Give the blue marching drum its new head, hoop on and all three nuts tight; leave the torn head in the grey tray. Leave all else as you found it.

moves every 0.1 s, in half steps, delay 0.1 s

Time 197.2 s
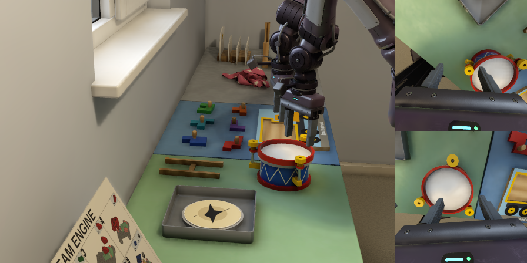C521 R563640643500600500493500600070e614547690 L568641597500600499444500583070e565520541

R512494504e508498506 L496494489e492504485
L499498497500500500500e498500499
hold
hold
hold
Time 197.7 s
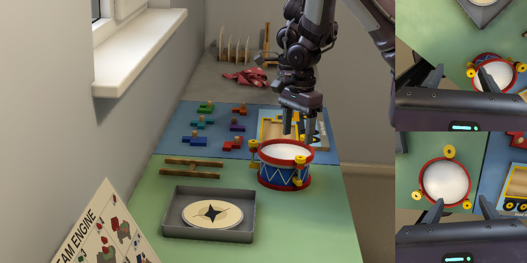C521 R566639644501600500493500600070e618547692 L566639594500600500444500583070e563521535

hold
hold
hold
hold
hold
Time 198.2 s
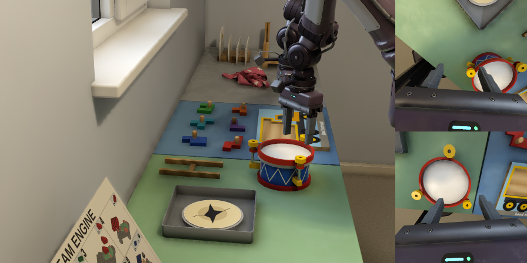C521 R566639644501600500493500600070e617547692 L566639594500600499444500583070e563520535

hold
hold
hold
hold
hold
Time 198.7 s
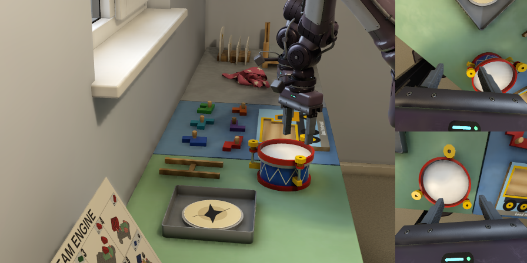C521 R566639644501600500493500600070e617547692 L566639594500600499444500583070e563520535

done
